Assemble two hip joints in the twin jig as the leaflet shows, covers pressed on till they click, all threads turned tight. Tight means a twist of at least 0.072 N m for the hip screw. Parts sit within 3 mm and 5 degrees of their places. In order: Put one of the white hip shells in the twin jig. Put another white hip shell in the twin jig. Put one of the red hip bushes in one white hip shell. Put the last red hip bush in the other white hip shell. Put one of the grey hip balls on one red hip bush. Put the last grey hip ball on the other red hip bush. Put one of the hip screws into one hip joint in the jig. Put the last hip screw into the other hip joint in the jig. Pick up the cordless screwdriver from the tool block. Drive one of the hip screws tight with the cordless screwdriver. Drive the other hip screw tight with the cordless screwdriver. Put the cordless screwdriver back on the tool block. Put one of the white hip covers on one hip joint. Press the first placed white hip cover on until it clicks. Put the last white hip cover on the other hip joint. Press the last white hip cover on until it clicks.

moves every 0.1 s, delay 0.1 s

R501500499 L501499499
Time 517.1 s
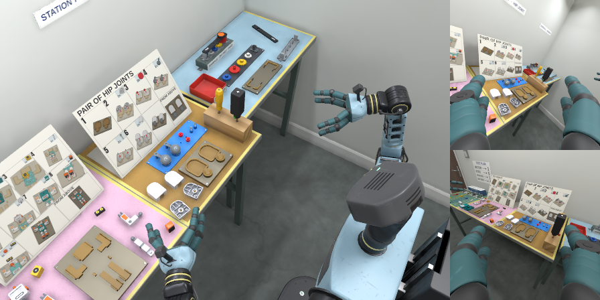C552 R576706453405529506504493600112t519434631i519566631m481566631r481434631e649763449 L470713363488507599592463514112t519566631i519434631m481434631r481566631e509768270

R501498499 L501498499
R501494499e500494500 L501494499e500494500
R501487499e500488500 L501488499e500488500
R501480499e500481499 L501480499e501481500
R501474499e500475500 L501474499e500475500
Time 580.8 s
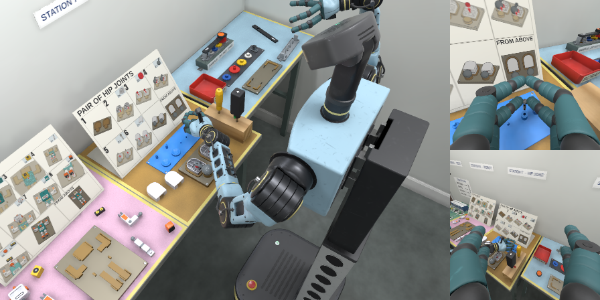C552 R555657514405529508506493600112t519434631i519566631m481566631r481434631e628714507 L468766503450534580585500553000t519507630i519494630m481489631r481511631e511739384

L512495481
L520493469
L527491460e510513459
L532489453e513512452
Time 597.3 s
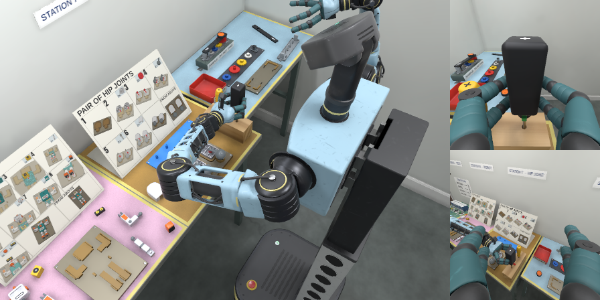C552 R555657514405529508506493600112t519434631i519566631m481566631r481434631e628714507 L513739501553521582584500445035t519525630i519474630m481474631r481525630e471698386

L481474473500496500500
L469487457501495500500
L461495448501495500500
L458500443501495500500
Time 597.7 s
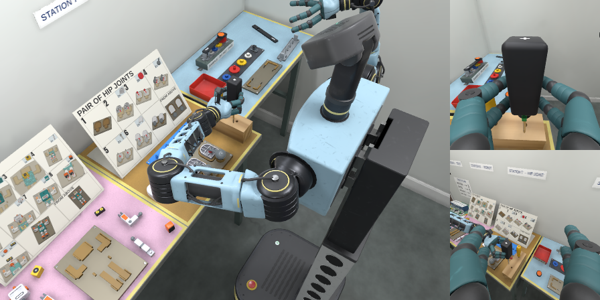C552 R555657514405529508506493600112t519434631i519566631m481566631r481434631e628714507 L508730495550521584586500449035t519525630i519474630m481474631r481525630e466691378

L457503443500494500500
L458504443500494500500
L458504443500494500500
L458504443500494500500
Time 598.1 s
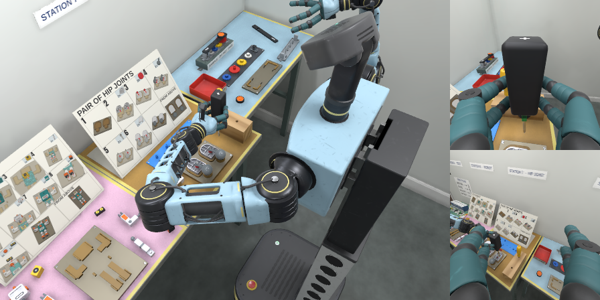C552 R555657514405529508506493600112t519434631i519566631m481566631r481434631e628714507 L494731477544521587589500455035t519525630i519474630m481474631r481525630e463689359

L458504443500495500500
L463506450501495500500
L472510462
L483511476500497500500
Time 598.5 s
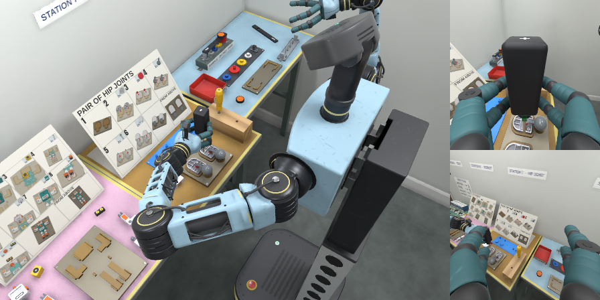C552 R555657514405529508506493600112t519434631i519566631m481566631r481434631e628714507 L481732460539521590592500460035t519525630i519474630m481474631r481525630e465686342

L492508487t500475491
hold
L499501497500500500500
hold
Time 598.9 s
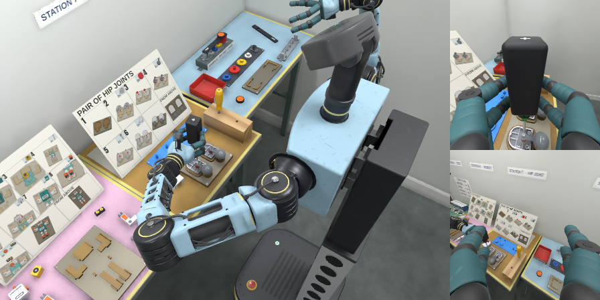C552 R555657514405529508506493600112t519434631i519566631m481566631r481434631e628714507 L476735454536521591593500463035t519525630i519474630m481474631r481525630e467687337

hold
L501503500
L501506500
L501507500
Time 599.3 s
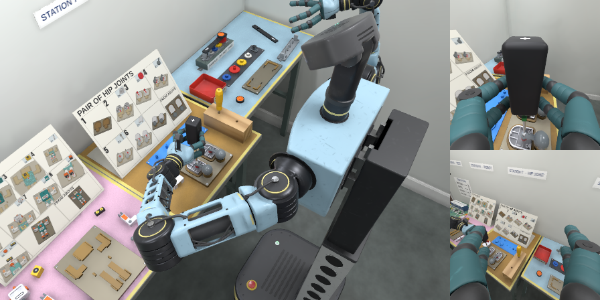C552 R555657514405529508506493600112t519434631i519566631m481566631r481434631e628714507 L476735454536521591593500463035t519525630i519474630m481474631r481525630e467687337

L501507500
hold
hold
hold
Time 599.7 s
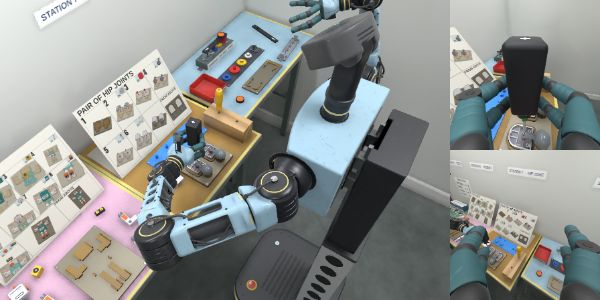C552 R555657514405529508506493600112t519434631i519566631m481566631r481434631e628714507 L476738454537521591593500463035t519525630i519474630m481474631r481525630e467688338

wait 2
L500501498
L500503498
L500504499
L501505499
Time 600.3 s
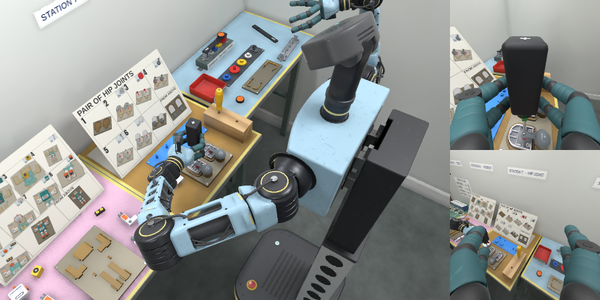C552 R555657514405529508506493600112t519434631i519566631m481566631r481434631e628714507 L476738454537521591593500463035t519525630i519474630m481474631r481525630e467689338

hold
hold
L500503499
hold
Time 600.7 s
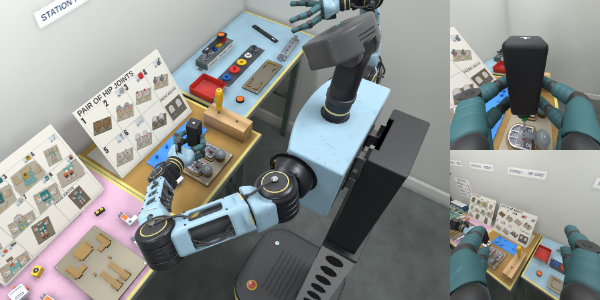C552 R555657513405529508506493600112t519434631i519566631m481566631r481434631e628714507 L476739454537520591593501463035t519525630i519474630m481474631r481525630e467689339

hold
hold
hold
hold
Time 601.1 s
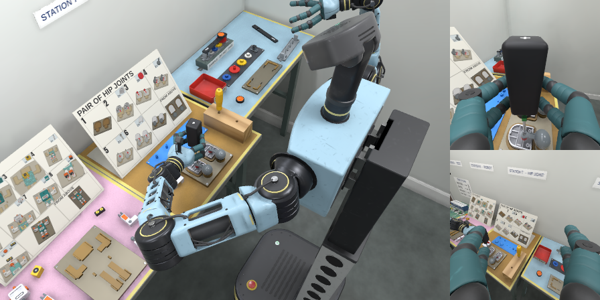C552 R555657513405529508506493600112t519434631i519566631m481566631r481434631e628714507 L476739454537521591593501463035t519525630i519474630m481474631r481525630e467689339

hold
hold
L500503499
hold
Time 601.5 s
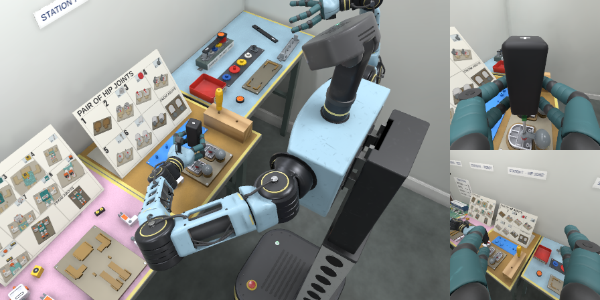C552 R555657514405529508506493600112t519434631i519566631m481566631r481434631e628714507 L476739454537521591593500463035t519525630i519474630m481474631r481525630e467689339

hold
hold
hold
hold
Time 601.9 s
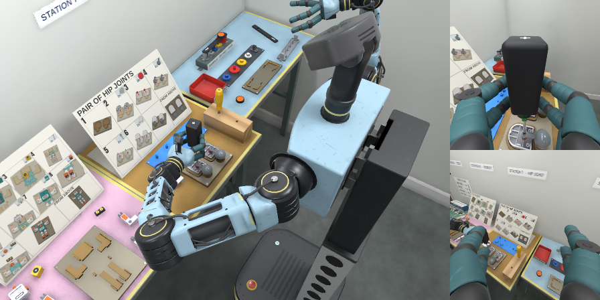C552 R555657513405529508506493600112t519434631i519566631m481566631r481434631e628714507 L476739454537521591593500463035t519525630i519474630m481474631r481525630e467689339

hold
L500503499
hold
hold
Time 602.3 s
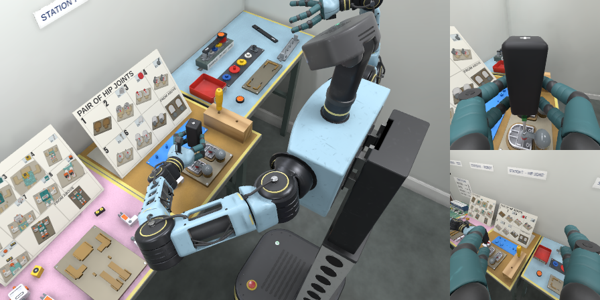C552 R555657514405529508506493600112t519434631i519566631m481566631r481434631e628714507 L476739454537521591593500463035t519525630i519474630m481474631r481525630e467689339

hold
hold
hold
L500503499
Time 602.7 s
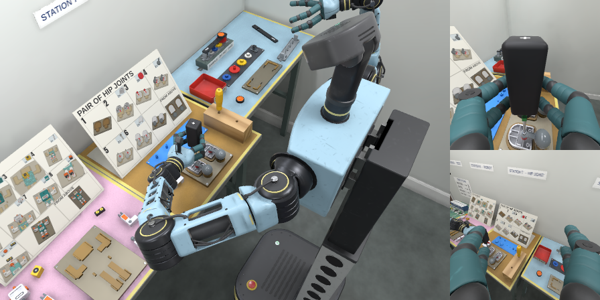C552 R555657513405529508506493600112t519434631i519566631m481566631r481434631e628714507 L476739454537521591593500463035t519525630i519474630m481474631r481525630e467689339

hold
hold
hold
Lt500476492i500539480r500463482
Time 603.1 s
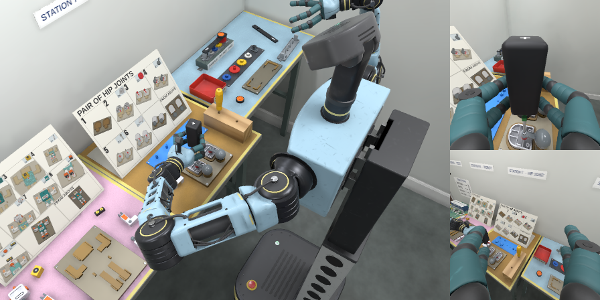C552 R555657513405529508506493600112t519434631i519566631m481566631r481434631e628714507 L476739454537521591593500463035t519525630i519474630m481474631r481525630e467689339

L500503498
hold
hold
L500503499
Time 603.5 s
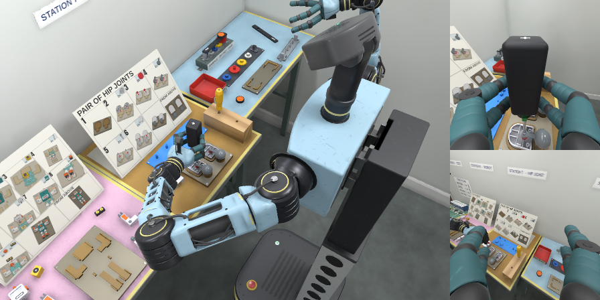C552 R555657514405529508506493600112t519434631i519566631m481566631r481434631e628714507 L476739454537520591593500463035t519525630i519474630m481474631r481525630e467690339

Lm500539480
hold
hold
L500503499
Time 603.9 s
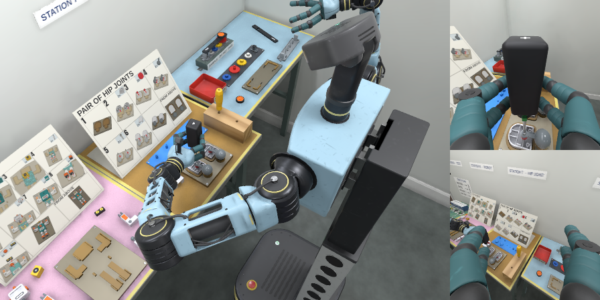C552 R555657514405529508506493600112t519434631i519566631m481566631r481434631e628714507 L476739454537520591593500463035t519525630i519474630m481474631r481525630e467690339

hold
hold
hold
L500504499
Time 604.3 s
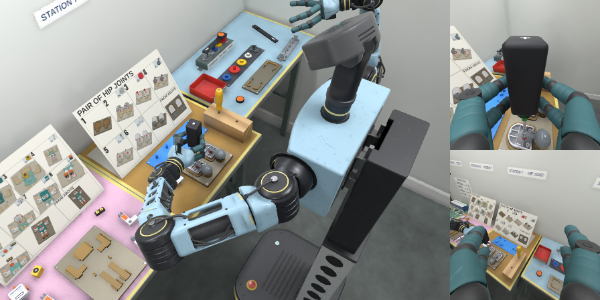C552 R555657513405529508506493600112t519434631i519566631m481566631r481434631e628714507 L476739454537520591593500463035t519525630i519474630m481474631r481525630e467690339

hold
L501503498
L501503498t500477492i500538481m500538481r500463482
Lm500537481
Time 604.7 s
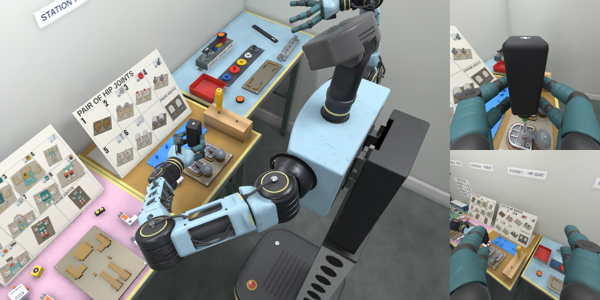C552 R555657513405529508506493600112t519434631i519566631m481566631r481434631e628714507 L476739454536520591593500463035t519526630i519474630m481474630r481526631e467690339

Li500537482m500536482
Lt499476491
Lt499474490i500535483m500534484r500460480
hold
